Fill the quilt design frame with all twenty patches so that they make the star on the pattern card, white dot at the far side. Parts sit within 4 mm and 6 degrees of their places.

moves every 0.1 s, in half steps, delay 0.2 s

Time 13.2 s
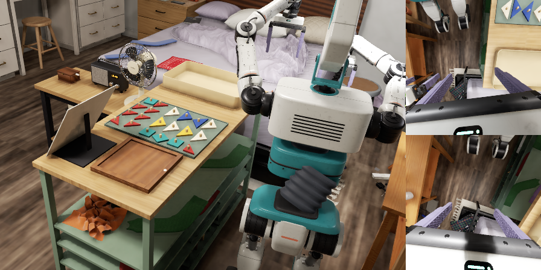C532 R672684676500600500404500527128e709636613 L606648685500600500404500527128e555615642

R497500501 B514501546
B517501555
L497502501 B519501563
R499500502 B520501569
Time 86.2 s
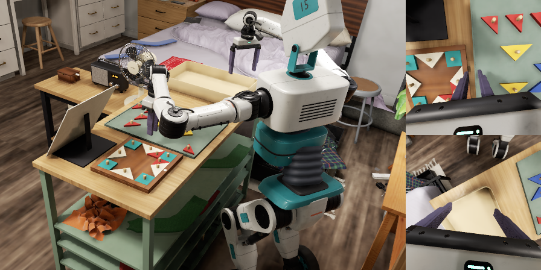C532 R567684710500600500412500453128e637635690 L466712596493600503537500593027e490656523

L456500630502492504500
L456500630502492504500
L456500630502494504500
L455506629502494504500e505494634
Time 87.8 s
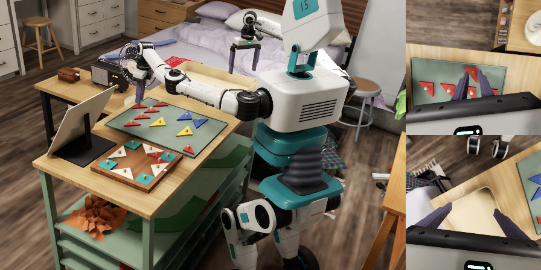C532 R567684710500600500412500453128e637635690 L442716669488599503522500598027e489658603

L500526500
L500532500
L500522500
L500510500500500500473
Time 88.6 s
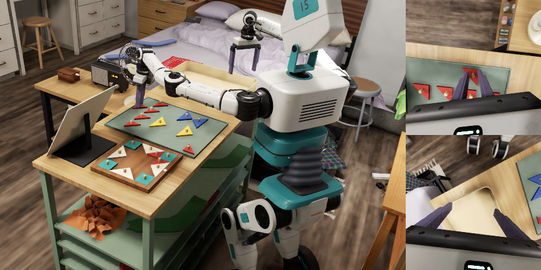C532 R567684710500600500412500453128e637635690 L442722669488599503521500598027e488660603

hold
L500494500
L500482500
L503468495
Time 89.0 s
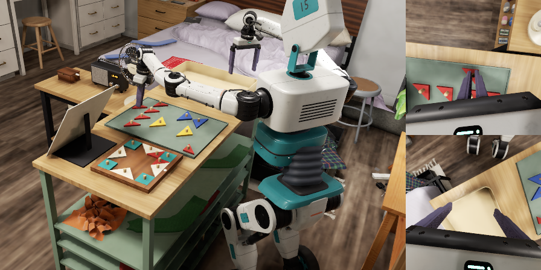C532 R567684710500600500412500453128e637635690 L442722669488599503521500598010e488660603

L507458481
L515458455500504500500
L523466427501510498500
L531476399499522497500
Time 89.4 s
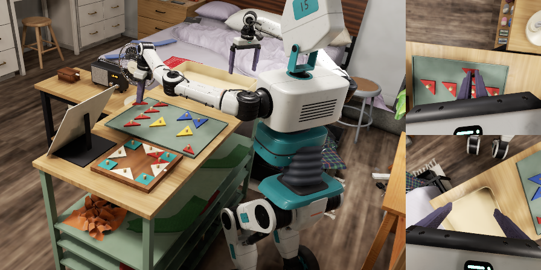C532 R567684710500600500412500453128e637635690 L443715666488599503522500598010e487658600

L537486377499536497500
L539494367499544497500
L535498365498548496500
L531502364497548498500
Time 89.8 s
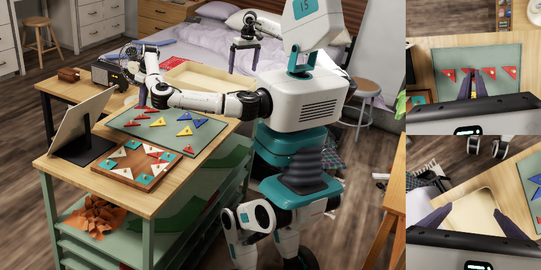C532 R567684710500600500412500453128e637635690 L450710643488599506541499591010e478659573

L527502362497548498500
L523500362498548496500
L520500363499546497500
L518502361499546497500e569486378
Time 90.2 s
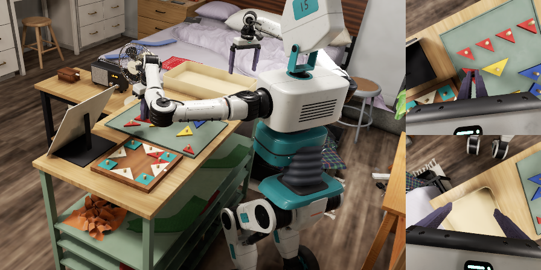C532 R567684710500600500412500453128e637635690 L457710614490599509571501571010e482658540

L514502361498548499500e579494389
L509500361498548499500
L507500361498548499500
L502504361498546499500e583504433
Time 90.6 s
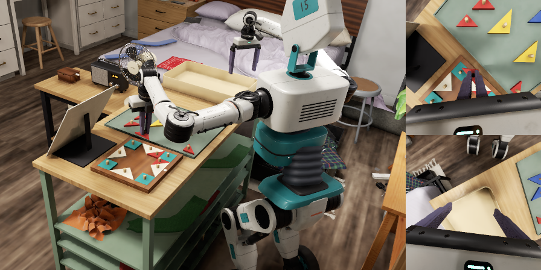C532 R567684710500600500412500453128e637635690 L460710584494599512591500542010e497655513

L498508361498546499500
L497512370498548499500
L494514386498548499500
L494512413498540499500e527508486
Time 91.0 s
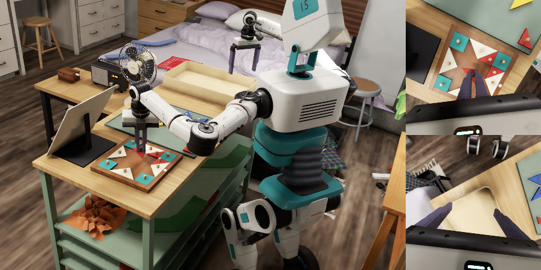C532 R567684710500600500412500453128e637635690 L461711553499599513600500508010e516655497

L496510441497528501500
L497508470499516502500
L499504490
hold
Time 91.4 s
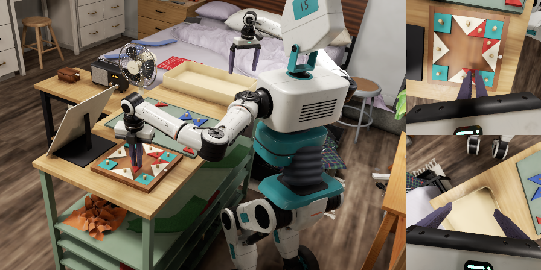C532 R567684710500600500412500453128e637635690 L460714536502599512598500482010e524657493

hold
L499516502
L499532502
L499532502
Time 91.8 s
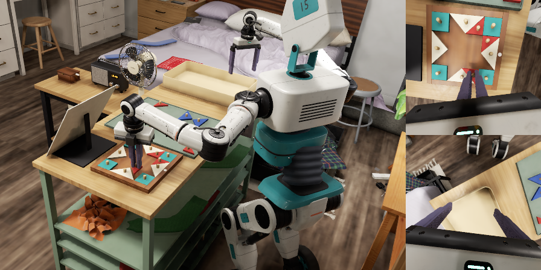C532 R567684710500600500412500453128e637635690 L460714536502599512598500481010e524657493

L500522500
L500512496
L499504490500500500517
hold
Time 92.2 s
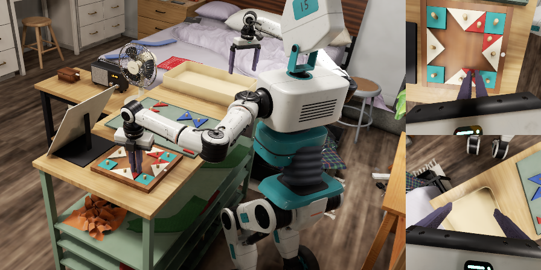C532 R567684710500600500412500453128e637635690 L460720536502599512598500480010e525657493

hold
hold
hold
hold
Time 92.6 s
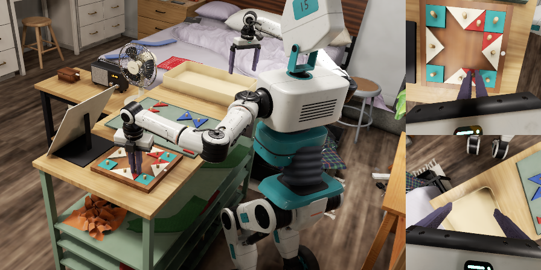C532 R567684710500600500412500453128e637635690 L460720535502599513598500480016e525658493

L500498500
L500486500
L501470503
L503462514e493498503
L508464528
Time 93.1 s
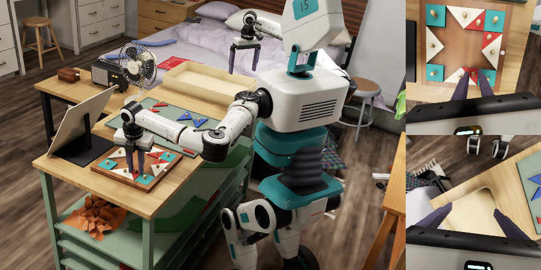C532 R567684710500600500412500453128e637635690 L460719535502599512598500480027e525657493

L514476555498504499500
L516488582497510501500
L516496605497520501500e448500527
L514500620497528501500e430502542
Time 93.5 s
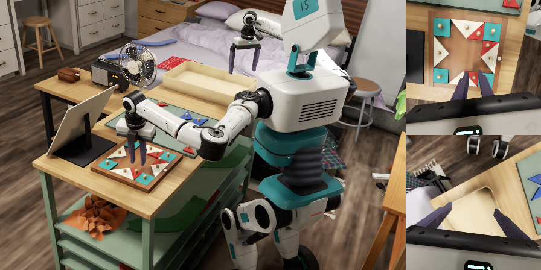C532 R567684710500600500412500453128e637635690 L461712541502599512598500479027e523656494

L504500629497532501500e415500559
L497500629496532502500e407502577
L486500627496530502500
L476500625496530502500
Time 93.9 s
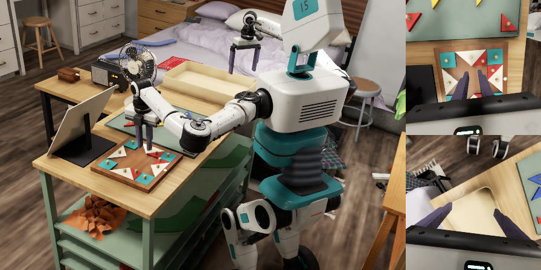C532 R567684710500600500412500453128e637636690 L464711567503600508592500461027e508656503

L466502622498532503500
L455502620498532503500
L446508617498530503500
L440514611498530503500
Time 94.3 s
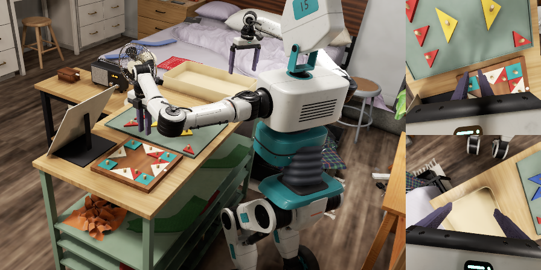C532 R567684710500600500412500453128e637635690 L459712594503600504580499441027e489656525

L439516597499530506500
L443516578499530506500
L456514553499524506500
L471510529501514505500
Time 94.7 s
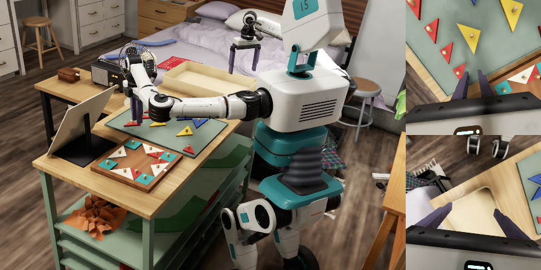C532 R567684710500600500412500453128e637635690 L447714618503600501565499424027e479659552

L484506511502506504500
hold
hold
hold
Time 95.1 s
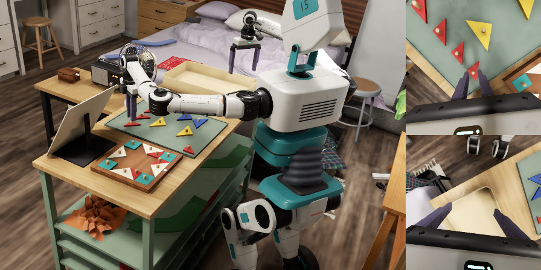C532 R567684710500600500412500453128e637635690 L440717626501600500555500416027e478660563

L498516499
L498532499
L500528500
L500514500500500500473
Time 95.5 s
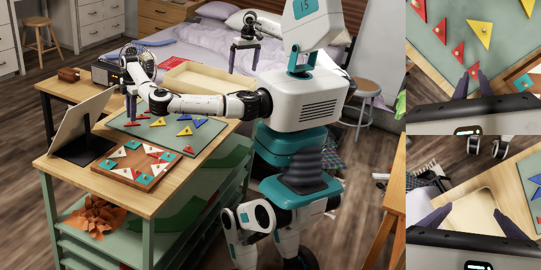C532 R567684710500600500412500453128e637635690 L440718626500600500555500416027e478661562

hold
L500502500
hold
hold
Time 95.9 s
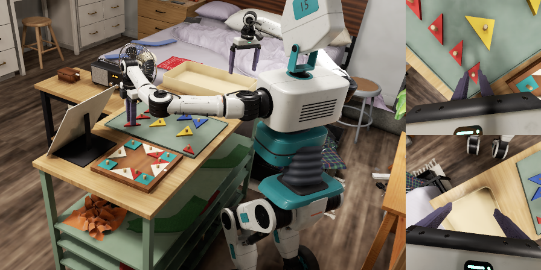C532 R567684710500600500412500453128e637635690 L440722626500600500555500416027e478662562

hold
L500498500
L500486500
L501474498
L508464491
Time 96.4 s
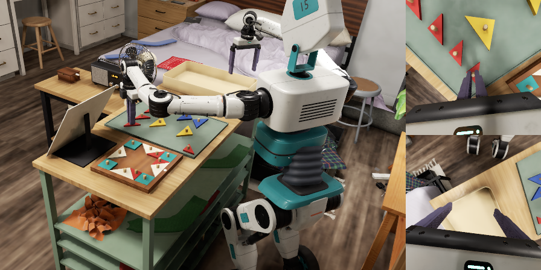C532 R567684710500600500412500453128e637635690 L440722626500600500555500416010e478662562

L518458478500498500500
L535462458500490500500
L550470437500480500500
L561482415498462499500
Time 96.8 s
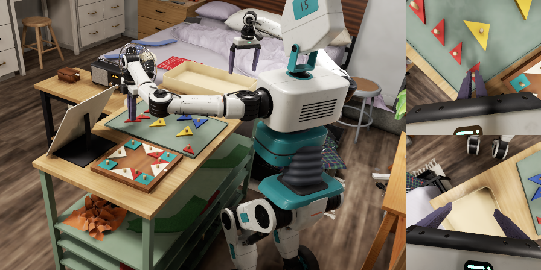C532 R567684710500600500412500453128e637635690 L442715624500600500555500417010e478660559

L566492399499446497500
L564496391500438496500
L558498388500436496500e549490387
L550502386499436497500e560496394
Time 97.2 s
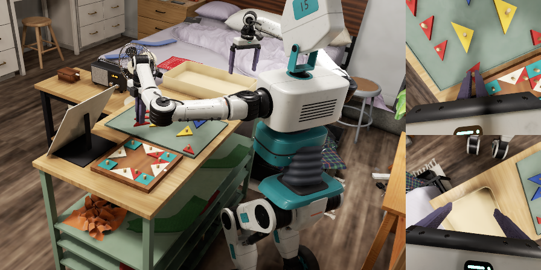C532 R567684710500600500412500453128e637635690 L454710607498600500575502434010e482658538

L543502383499436497500
L534500378499436497500
L526502376499436497500e586500416
L519506376499436497500
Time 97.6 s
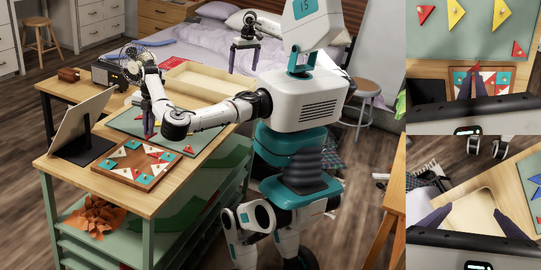C532 R567684710500600500412500453128e637635690 L465710582499600501597501476010e496656514

L512512379498438499500
L506514389498438499500
L499512408498440499500e561500469
L497512435498454499500e539506482
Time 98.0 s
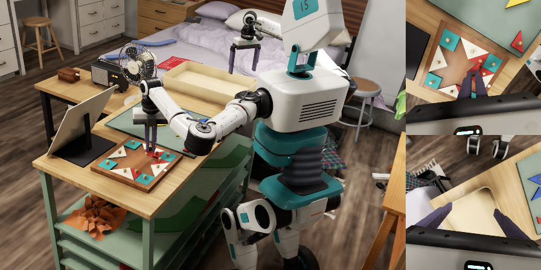C532 R567684710500600500412500453128e637635690 L470711555500600501597500524010e517656497

L498510461498472499500
L497504482499488502500
L499502495
L500500500500500500500
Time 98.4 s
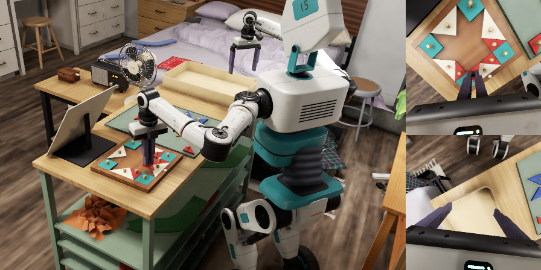C532 R567684710500600500412500453128e637636690 L470714540500600501583499556010e527656492

L500500500
hold
L500502500
L500516500
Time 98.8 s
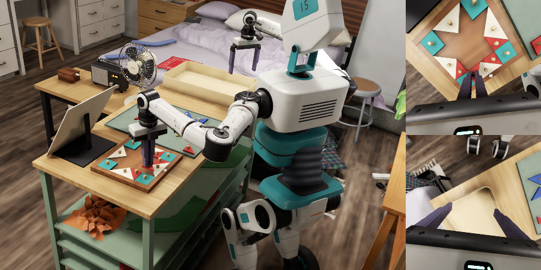C532 R567684710500600500412500453128e637636690 L470714539500600500582500557010e527656492

L502530501
L502532501500502500500
L501524498
L505512496
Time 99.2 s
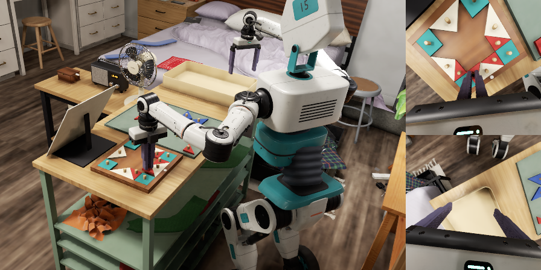C532 R567684710500600500412500453128e637636690 L470718539500600500582500557010e528656492

L506504494500500500517
L505500496
hold
hold
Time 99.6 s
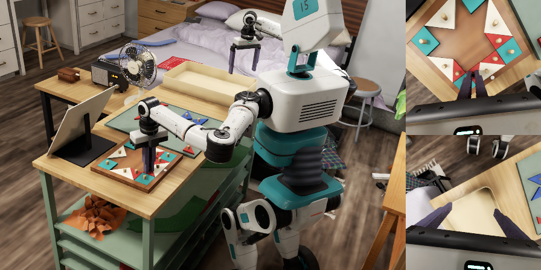C532 R567684710500600500412500453128e637636690 L471721539500600500583500556010e529656491

L500498500
L500484500
L499470502e497500501
L497464512e488500504
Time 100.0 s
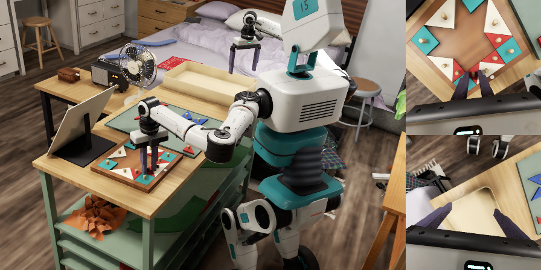C532 R567684710500600500412500453128e637636690 L471720538500600500583500556027e529656491

L495464527
L490474552500508500500
L483486578500518500500
L478496601500534500500e415502547
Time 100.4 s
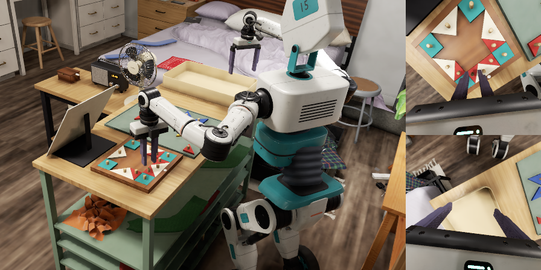C532 R567684710500600500412500453128e637636690 L470713543500600500583500556027e526656492

L477500615500548500500e407504561
L476500621500552500500e408502571
L476500621500554500500e411504582
L475500623502554501500e418508589
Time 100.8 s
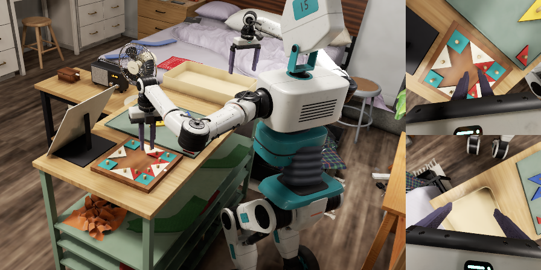C532 R567684710500600500412500453128e637635690 L465712565500600500595500530027e509655502

L474500620502554501500e429508595
L474500620502554501500
L476500621502554501500
L474500620502554501500
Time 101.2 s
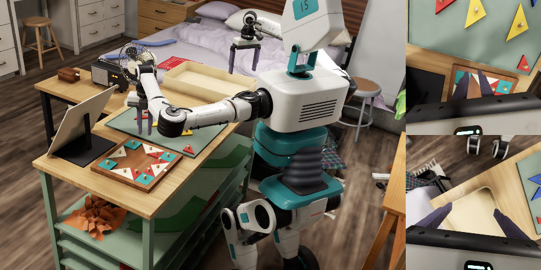C532 R567684710500600500412500453128e637635690 L460712592501600500599499489027e491656522

L474502620502554501500
L474508620501554503500
L475514618501554503500e484502615
L475514607503552502500e494500606
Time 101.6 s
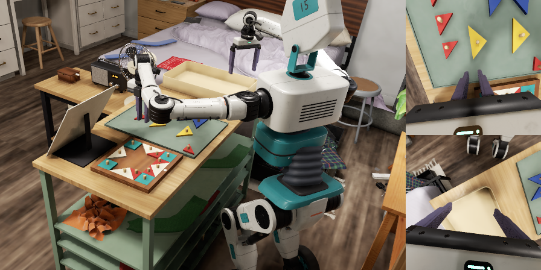C532 R567684710500600500412500453128e637635690 L454712619501600499587499450027e480659547

L478514590503550502500e501496587
L483514562501540503500e507500562
L489512538502524504500
L493508515502510501500
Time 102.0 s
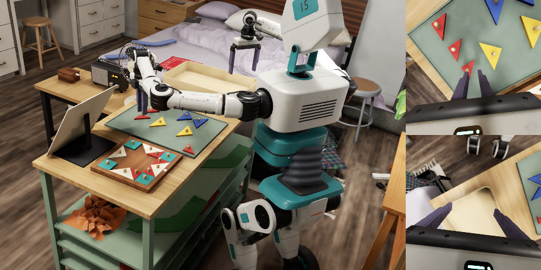C532 R567684710500600500412500453128e637635690 L450715641501600499561499421027e478659571

L496502502
hold
L498500499501500503500
hold
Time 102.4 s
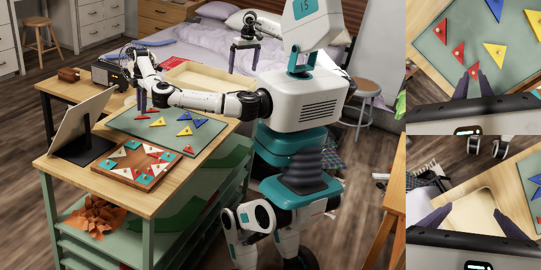C532 R567684710500600500412500453128e637635690 L449717644501600500555499416027e479660576

hold
L500518500
L502534501
L500530500
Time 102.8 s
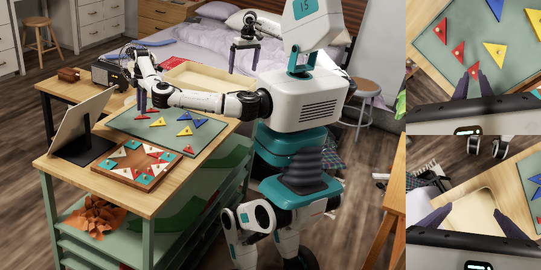C532 R567684710500600500412500453128e637635690 L449717644500600500555500416027e479660576

L500514500500500500473
hold
L500502500
hold
